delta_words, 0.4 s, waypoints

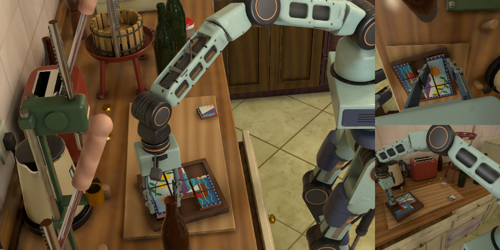R -132 1030 1002, 0 100 0, -96 0 -28, 51. Base. Camera 1100, -4 62 78, 100 7 0

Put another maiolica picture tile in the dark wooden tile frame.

R right 1 down 13 close 8 B500500500
